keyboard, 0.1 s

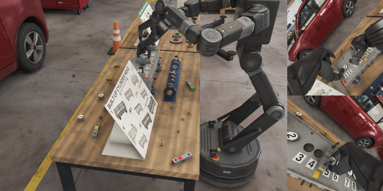R -10 727 1541, 0 100 0, -98 0 18, 22, tips 16 20 125, 16 68 126, 7 45 63, -10 43 56, -22 42 51. L 11 551 1390, 0 100 0, 89 0 -45, 40, tips 15 -9 124, 15 -84 126, 6 -44 74, -10 -40 66, -22 -39 60. Base. Camera 860, -1 55 84, 100 1 0

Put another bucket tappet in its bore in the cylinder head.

R> r12 w1 z11 index 0 0 -1 middle 0 -1 3 ring 0 0 -1 L> x1
